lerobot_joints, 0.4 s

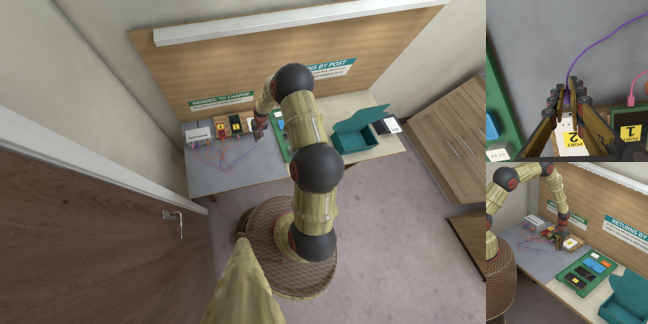R joints -18 44 29 82 0 25 3, 597 183 64, -1 -1 -100, -27 96 0, 9. Torso joints 410. Base. Camera 36 202 1055, 35 5 -93, 14 -99 0
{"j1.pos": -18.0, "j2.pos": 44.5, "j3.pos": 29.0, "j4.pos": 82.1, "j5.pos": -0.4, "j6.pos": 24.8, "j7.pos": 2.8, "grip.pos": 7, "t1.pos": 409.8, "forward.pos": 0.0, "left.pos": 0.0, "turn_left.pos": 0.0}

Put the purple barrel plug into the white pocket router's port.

{"j1.pos": -17.9, "j2.pos": 46.5, "j3.pos": 28.5, "j4.pos": 79.7, "j5.pos": -0.8, "j6.pos": 25.0, "j7.pos": -2.9, "grip.pos": 0, "t1.pos": 409.8, "forward.pos": 0.1, "left.pos": 0.0, "turn_left.pos": 0.0}
